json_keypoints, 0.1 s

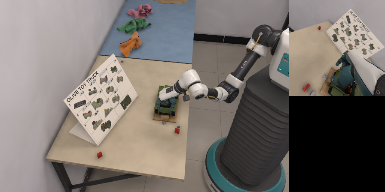R 561 -299 918, 0 -1 -100, 73 -68 0, 23, tips 15 20 125, 15 73 125, 6 43 74, -10 40 66, -21 39 60. Base. Camera 1178 350 1877, -43 -57 -70, -80 60 -1
{"arm": {"points": [561.0, -297.9, 1038.4, 544.8, -284.2, 918.3, 576.4, -313.6, 918.4], "thumb": [14.6, 20.1, 124.7], "index": [15.4, 73.5, 124.9], "middle": [6.1, 43.1, 74.5], "ring": [-9.9, 40.2, 66.1], "little": [-21.4, 39.2, 59.6]}, "base": [0.0, 0.0, 0.000]}

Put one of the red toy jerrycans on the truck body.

{"arm": {"points": [556.6, -300.6, 1040.0, 540.5, -286.5, 919.9, 572.4, -316.2, 920.1], "thumb": [14.8, 20.2, 124.9], "index": [15.1, 72.7, 125.2], "middle": [6.1, 43.1, 74.6], "ring": [-9.3, 40.0, 66.1], "little": [-21.2, 39.2, 59.6]}, "base": [-27.7, -21.5, 0.045]}
